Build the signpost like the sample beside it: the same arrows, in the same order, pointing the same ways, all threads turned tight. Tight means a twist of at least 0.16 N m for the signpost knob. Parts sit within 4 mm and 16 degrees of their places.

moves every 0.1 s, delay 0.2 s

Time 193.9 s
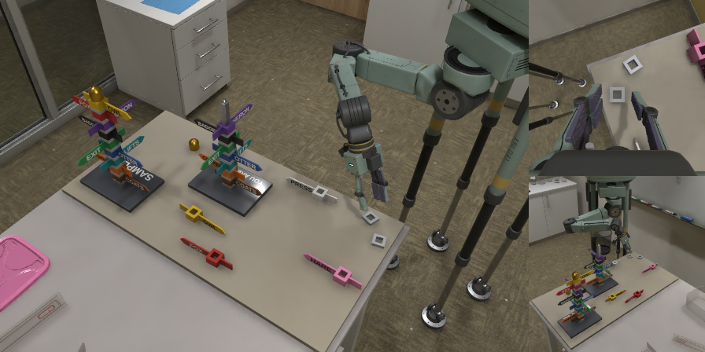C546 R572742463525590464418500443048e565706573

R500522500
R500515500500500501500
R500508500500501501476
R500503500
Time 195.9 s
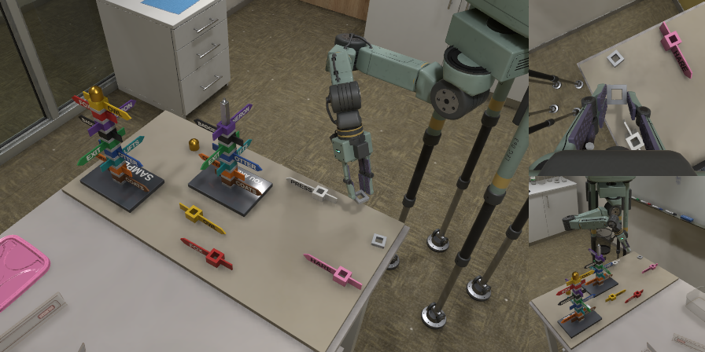C546 R561731465519590461410500457033e566701575

R467457505500542500500e511457508
R466458506500544500500e513450506
R467459506499544501500e513448501
R468460506499544500500e511447495
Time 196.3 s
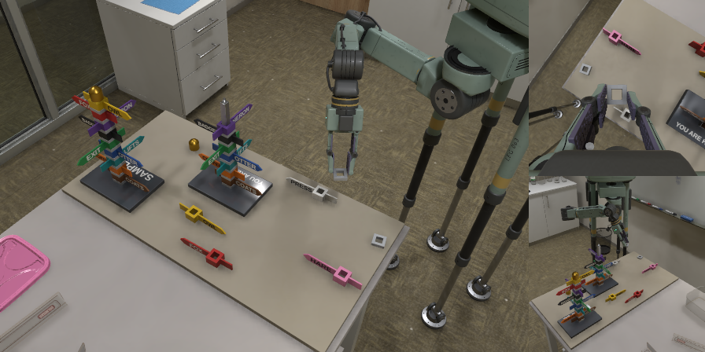C546 R548712468495590457401500511033e570685579

R467460506500544500500
R467462506500543500500e497462481
R466461506500545501500e482481474
R464463508500545500500e477488471
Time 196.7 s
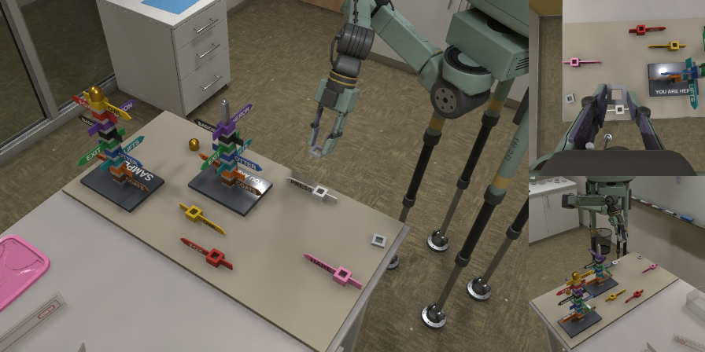C546 R534696471471590468425500567033e574663577

R462467509500544500500e478485467
R460468511500545500500e484477465
R458473513501544501500e491471465
R455478515501543501500e493472464
